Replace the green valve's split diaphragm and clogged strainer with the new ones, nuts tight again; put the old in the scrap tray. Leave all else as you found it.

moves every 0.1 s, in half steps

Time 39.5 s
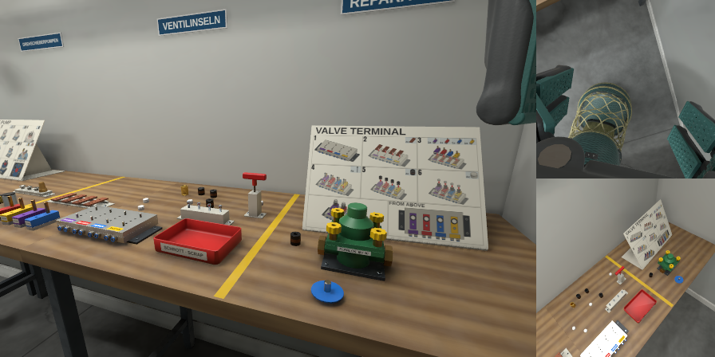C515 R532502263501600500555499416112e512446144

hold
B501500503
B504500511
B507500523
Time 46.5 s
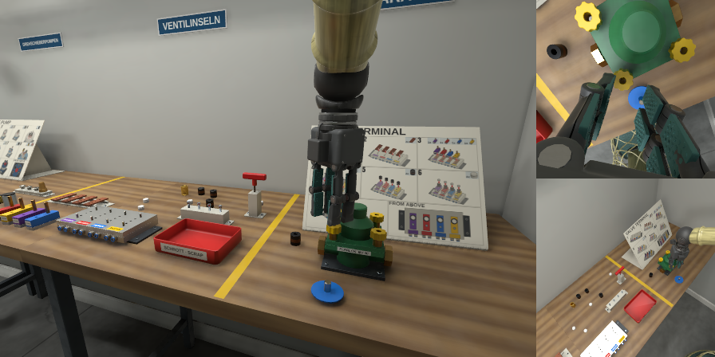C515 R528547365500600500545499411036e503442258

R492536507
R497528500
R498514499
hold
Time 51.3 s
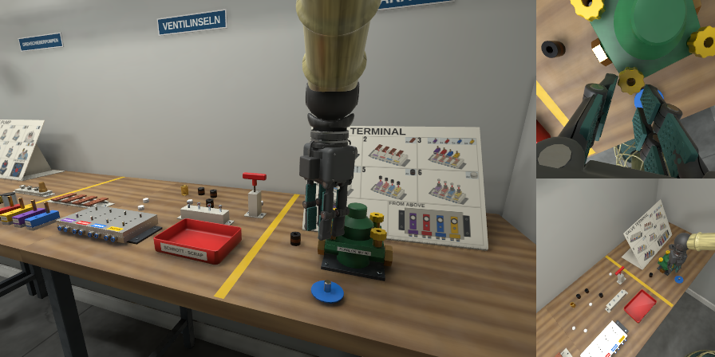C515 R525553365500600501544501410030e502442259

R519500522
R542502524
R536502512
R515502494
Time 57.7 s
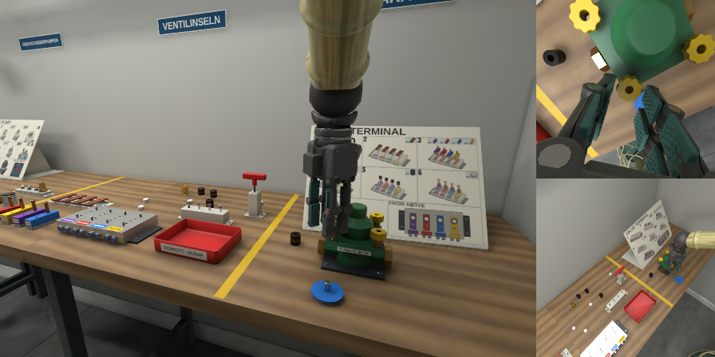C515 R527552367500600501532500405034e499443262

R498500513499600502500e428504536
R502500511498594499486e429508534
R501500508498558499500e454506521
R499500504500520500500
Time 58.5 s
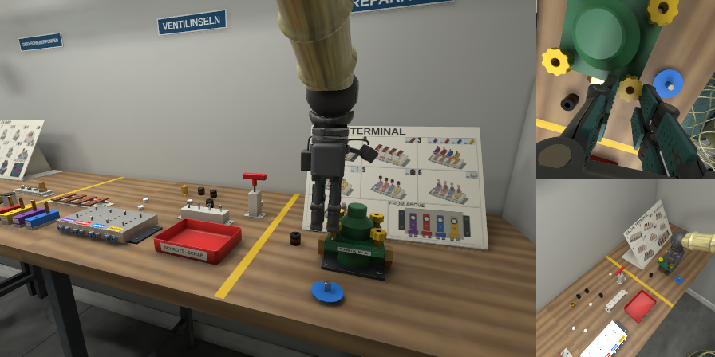C515 R527552369501600500481500402026e488444267

R501498486500400503500
R502498484500396503500
R505498486502398501500e593506462
R507498488502400501500e595512464
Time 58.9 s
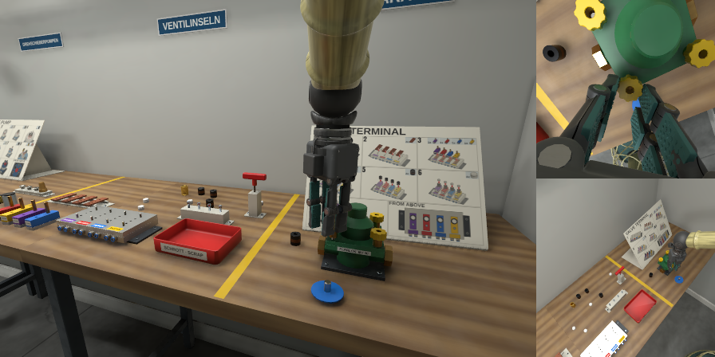C515 R527552366501600500555500416026e505443259

R508498489500400503500e594518468
R512498491500406500500e582520474
R506496495500442500500
R501494498500480500500
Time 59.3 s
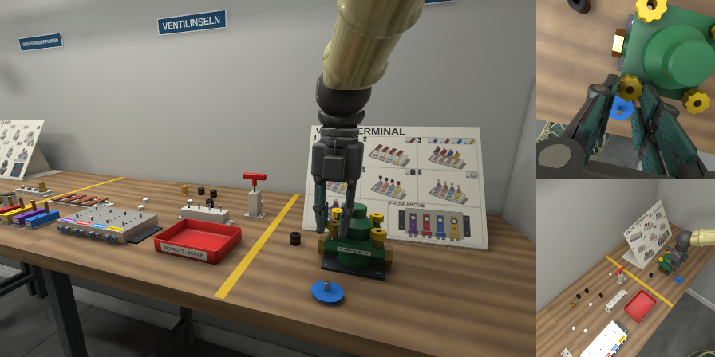C515 R530552364500600501594500465026e522447253

R501494498
hold
hold
R497484500498504499500
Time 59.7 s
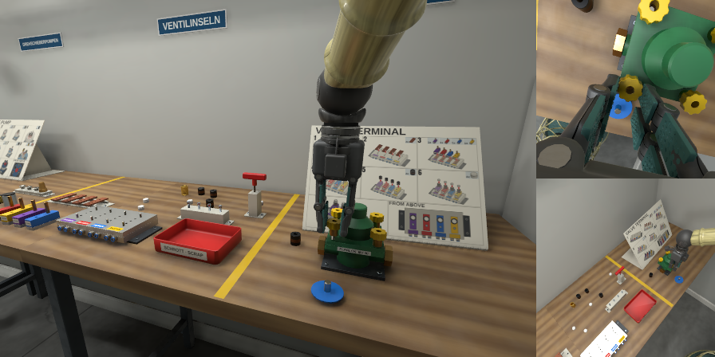C515 R530551364500600501594500466026e522447253

R493470502498508499500
R482470507500522500500
R472484511500536500500
R466502515500544500500
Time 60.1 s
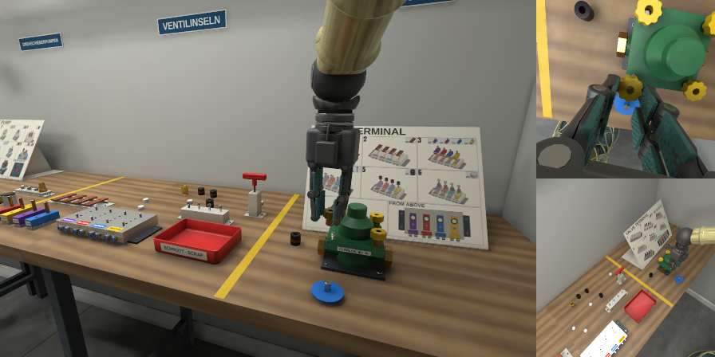C515 R526546366500600500587500451026e516444254

R464516515500546500500
R465532514500548500500
R465548514500548500500
R464564515500546500500e456512542
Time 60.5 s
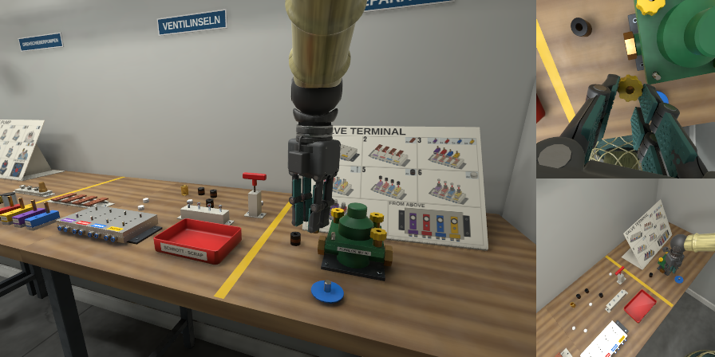C515 R519553369500600500565500424026e503444261

R468570513500542500500
R478566509500532500500
R486556505500518500500
R494542501
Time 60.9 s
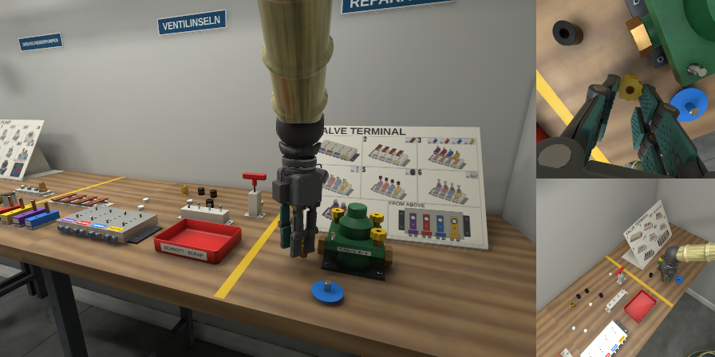C515 R513567371500600500544500410026e497447270

R498528499
R500514500
hold
hold
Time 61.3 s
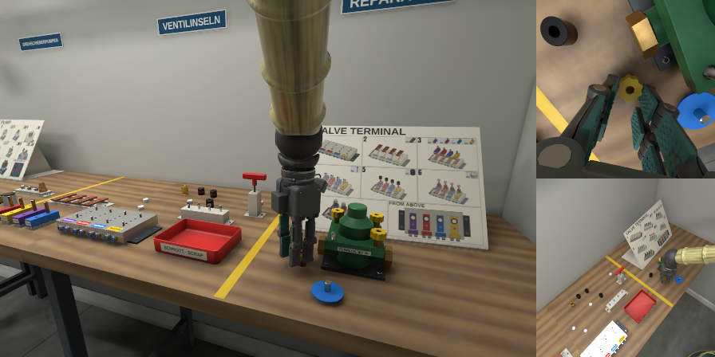C515 R513571371501600500544500410026e497448271

R500500500500502500510
hold
hold
hold
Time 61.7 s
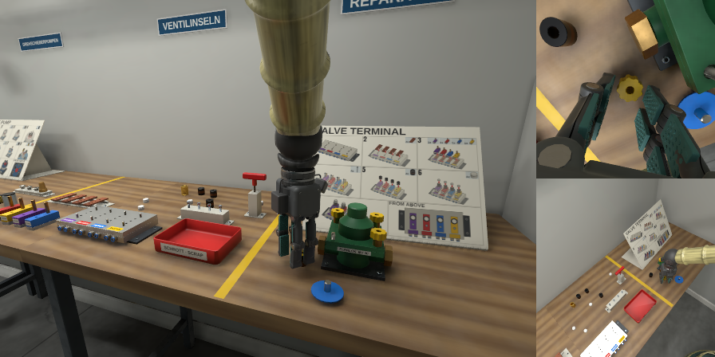C515 R513571371501600500543500410036e496448271

R500496500
R500480500
R503456500
R515428504
